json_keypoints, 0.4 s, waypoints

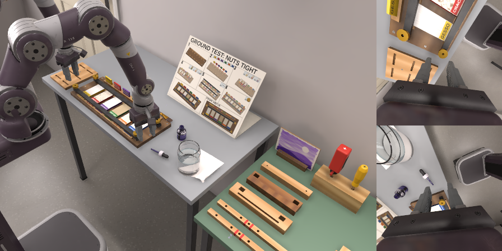R 409 -292 963, -1 0 -100, -97 23 1, 40. L 449 276 925, -1 0 -100, -97 -25 1, 40. Base. Camera -141 -1007 1828, 54 50 -68, 69 -72 2
{"right": {"points": [409.8, -291.2, 1082.8, 438.1, -298.5, 962.6, 379.5, -284.7, 963.0]}, "left": {"points": [449.5, 276.6, 1045.4, 419.7, 268.6, 925.6, 477.9, 283.9, 925.3]}, "base": [0.0, 0.0, 0.000]}

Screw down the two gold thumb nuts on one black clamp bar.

{"right": {"points": [486.6, -236.5, 1065.7, 511.2, -220.1, 945.6, 461.0, -253.2, 945.8]}, "left": {"points": [523.1, 265.2, 1048.7, 508.7, 238.2, 928.9, 537.4, 290.9, 928.5]}}
